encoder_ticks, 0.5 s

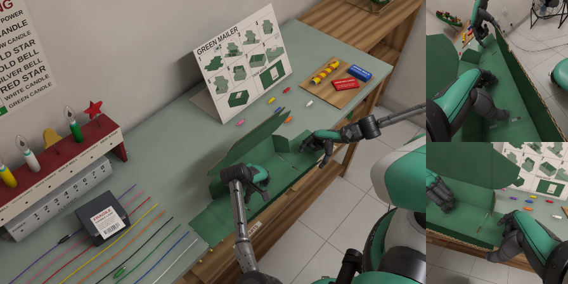R joints 62 110 -89 135 31 -17 94, 377 -328 33, 16 44 -88, 95 -31 1, 50, tips 15 2 124, 15 91 126, 6 44 75, -10 40 66, -22 39 59. L joints 66 8 -64 73 80 -71 -50, 481 -117 17, 1 -1 -100, 20 98 -1, 76, tips 15 -2 125, 21 -92 125, 4 -93 125, -12 -93 122, -28 -94 108. Torso joints 220. Base. Camera 221 587 1142, 33 -55 -76, -86 -51 0
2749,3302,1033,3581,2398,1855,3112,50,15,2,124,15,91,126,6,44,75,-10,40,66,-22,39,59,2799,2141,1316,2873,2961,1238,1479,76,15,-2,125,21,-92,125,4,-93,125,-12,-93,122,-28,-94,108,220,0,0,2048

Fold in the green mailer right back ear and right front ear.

2729,3149,1134,3505,2484,1754,3071,50,15,2,124,15,92,126,6,44,74,-10,40,66,-21,39,59,2792,2135,1308,2855,2957,1242,1472,61,18,-10,125,21,-93,125,4,-99,126,-12,-93,122,-28,-94,108,219,0,0,2048
